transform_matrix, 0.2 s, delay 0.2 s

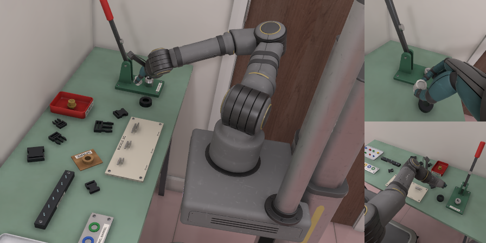R 375 -325 106, 51 -13 -85, -25 -97 0, 8, tips 13 25 104, 14 54 105, 5 38 52. Base. Camera 198 792 827, 1 -79 -61, -99 -10 12
matrix: 0.822 -0.250 0.512 0.375 -0.212 -0.968 -0.131 -0.325 0.528 -0.001 -0.849 0.106; gripper: 0.008; thumb: 0.013 0.025 0.104; index: 0.014 0.054 0.105; middle: 0.005 0.038 0.052
base: 0.000 0.000 0.000

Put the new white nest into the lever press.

matrix: 0.768 -0.427 0.477 0.353 -0.365 -0.904 -0.222 -0.428 0.526 -0.003 -0.850 0.086; gripper: 0.000; thumb: 0.015 0.040 0.099; index: 0.016 0.038 0.100
